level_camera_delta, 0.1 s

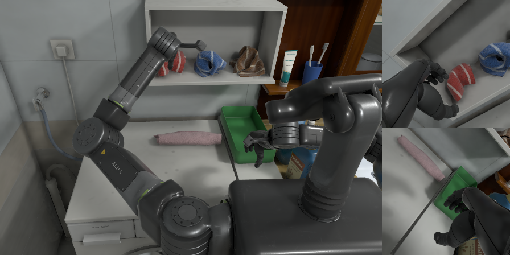R 235 652 757, -2 100 10, -24 -10 96, 60, tips 15 9 124, 21 84 125, 4 85 125, -13 84 122, -27 86 110. L -60 374 940, -3 85 52, 4 52 -85, 60, tips 15 -9 124, 21 -84 125, 4 -85 125, -12 -85 122, -28 -87 109. Base. Camera 786, 2 58 82, 100 -3 0

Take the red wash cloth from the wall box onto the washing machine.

R500500500500500500499t500500500i500501500m500500500r501499500l500500500 L500502502500500500505t500505500i500495500m500495500r500495500l500496499 B500500500
